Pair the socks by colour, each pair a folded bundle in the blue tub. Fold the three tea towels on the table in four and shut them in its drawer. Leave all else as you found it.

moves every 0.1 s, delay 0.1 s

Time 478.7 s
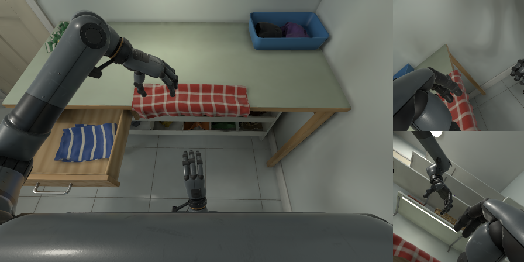C561 R493652307491503600500400503054t517511624i527582625m506582625r484582621e557620222 L470604345505600501400505493072t517498624i528409625m506409625r483408621e397590278 E500560

B525500500
L500502503499500500500 B540500500
L500503505 B549500500
B551500500
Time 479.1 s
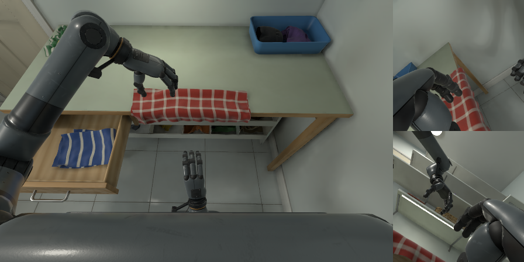C560 R493652307491503600500400503054t517511624i527582625m506582625r484582621e557620225 L470604345505600501400505493072t517498624i528409625m506409625r483408621e397590281 E500560

B545500500
B532500500
B516500500
hold
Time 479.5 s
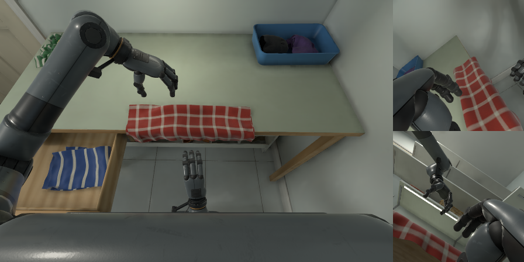C561 R493652306491504600500400504054t517511624i527582625m506582625r484582621e557619220 L470604345505600500400505493072t517498624i528409625m506409625r483408621e397590277 E500560

hold
hold
hold
hold
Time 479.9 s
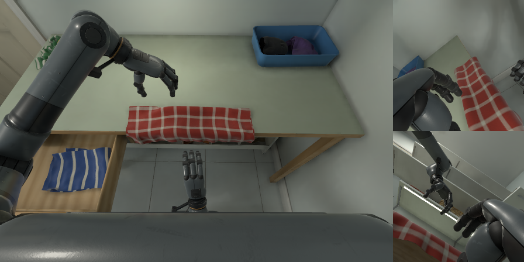C560 R493652307491503600500400503054t517511624i527582625m506582625r484582621e557620222 L470604345505600501400505493072t517498624i528409625m506409625r483408621e397590278 E500560

hold
hold
R500500500
hold
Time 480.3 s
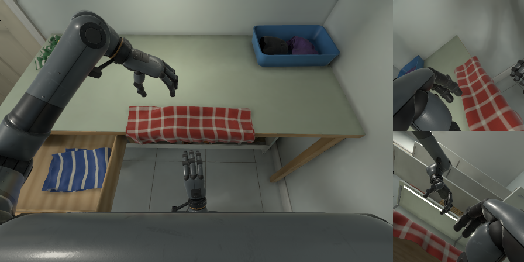C560 R493652307491503600500400503054t517511624i527582625m506582625r484582621e557620222 L470604345505600500400505493072t517498624i528409625m506409625r483408621e397590278 E500560

Rm500501500r500501500
R500499502501500500500t500494500i501506500m500506500r499507500
R500497505502500500500t500492500i501508500m500508500r499508500
R500495512504501500500
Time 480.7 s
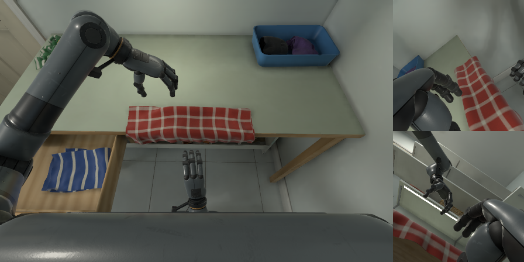C561 R493652307491502600500400502060t517509624i527585625m506585625r484586621e556620222 L470604345505600500400505493072t517498624i528409625m506409625r483408621e397590278 E500560

R500493518506501500500
R500492521507501501500
R501493521507501501500
R501494520506500501500
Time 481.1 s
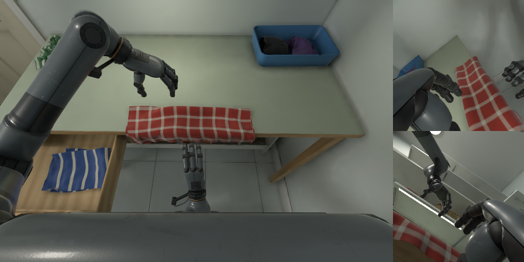C561 R493649315492493599501400493070t517504624i527590625m506590625r484590621e553621230 L470604345505600500400505493072t517498624i528409625m506409625r483408621e397590278 E500560

R500495520505500500500
R500495518505500500500
R500496515505500500500
R500494509
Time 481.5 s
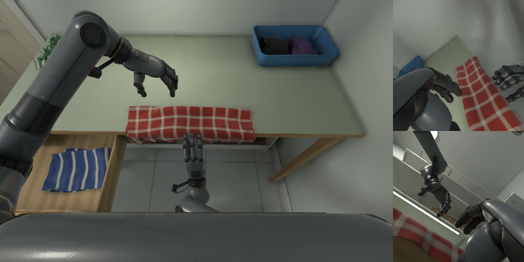C561 R494646323492485599501401485070t517504624i527590625m506590625r484590621e550621239 L470604345505600500400505493072t517498624i528409625m506409625r483408621e397590278 E500560

R500491503501500500500
R501489499
R500487498
R500487498
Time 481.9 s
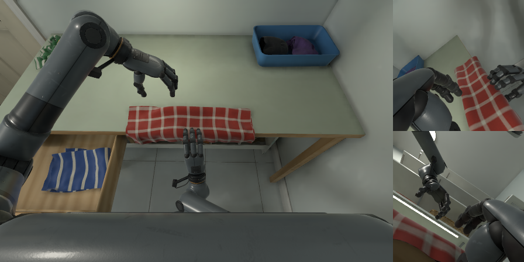C561 R494642325492483598501401483070t517503624i527590625m506590625r484590621e553621237 L470604345505600500400505493072t517498624i528409625m506409625r483408621e397590278 E500560

R500487498
R500486497t500503500
R500486497t500507501e508500496
R500487498t500507501
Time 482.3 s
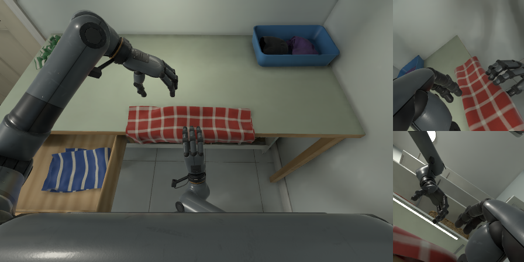C561 R494637323493484598501401484076t517497623i527590625m506590625r484590621e556621233 L470604345505600500400505493072t517498624i528409625m506409625r483408621e397590278 E500560

R499485497t499511501
R500483496t499516501
R500481494502500501500t499521501
R499482493t498526502
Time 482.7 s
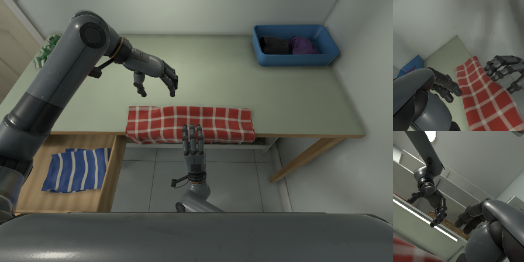C561 R494634323492485599500401485086t518487622i527590625m506590625r484590621e558621230 L470604345505600500400505493072t517498624i528409625m506409625r483408621e398590277 E500560

R498482492t498531501
R498483492t497536501
R500498496501500500500t497537501i500503500m500505500r500505500
Ri500505500
